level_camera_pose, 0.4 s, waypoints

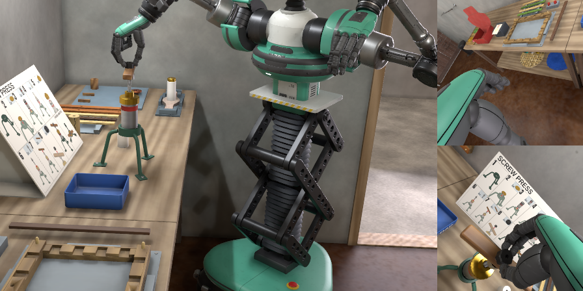R -243 343 1564, 1 100 -1, -97 1 -24, 18, tips 12 27 124, 24 61 125, 6 59 125, -10 42 56, -22 41 51. L 322 273 1327, 0 100 0, 65 0 76, 96, tips 15 12 123, 21 -106 124, 4 -106 125, -13 -107 122, -28 -104 102. Base. Camera 1472, 2 35 94, 100 -5 0
R439586641501600499403501476018t500500500i500500500m500500500r500500500l500500500 L581568582500600500565500576096t500500500i500500500m500500500r500500500l500500500 B500500500

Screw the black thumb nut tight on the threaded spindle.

R440585640500600499401500516004t505511498i499495498m500495498r500501499l501499501 L581569582500600500565500576096
